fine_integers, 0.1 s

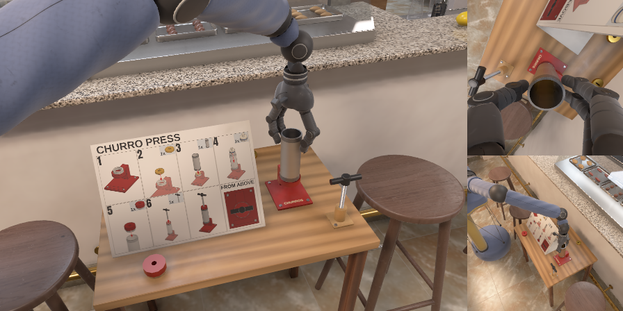R 402 -1092 203, -1 0 -100, 93 37 0, 59, tips 0 -42 177, 15 39 178, -15 40 178. Base. Camera -351 -673 758, 78 -25 -57, -34 -94 -5
40203,-109241,20342,-17589,-25944,-13,5892,0,-4173,17658,1517,3944,17840,-1517,3994,17818,0,0,0

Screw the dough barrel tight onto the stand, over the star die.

40214,-109251,20345,-17600,-25981,-122,4927,0,-3670,17658,1517,3343,17840,-1517,3494,17818,3,0,-1
